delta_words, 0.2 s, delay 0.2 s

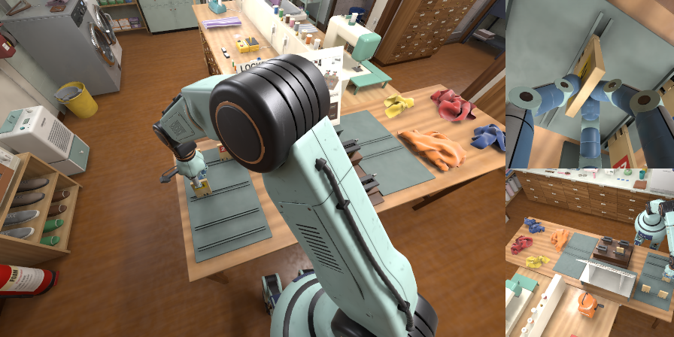R -198 593 347, 1 100 -1, -31 1 95, 6, tips 0 -18 149, 6 5 146, -7 5 146. Base. Camera 715, 0 83 56, 100 0 0

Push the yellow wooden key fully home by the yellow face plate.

R right 1 up 5 away 1 close 6t500509496i494493495m506494495
